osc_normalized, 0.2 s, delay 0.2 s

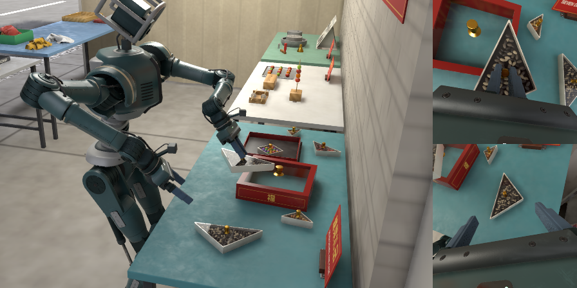R 389 -439 207, 63 33 -70, 47 -88 1, 110. L 504 -68 175, 60 -7 -80, -10 -100 2, 15. Base. Camera 741 -1607 903, -20 89 -41, 97 23 3

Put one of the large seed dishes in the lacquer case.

[0.000, 0.000, 0.000, 0.000, 0.000, 0.000, -1.00, 0.002, -0.002, 0.001, 0.000, 0.000, 0.000, 0.99, 0.113, 0.205, -0.001]
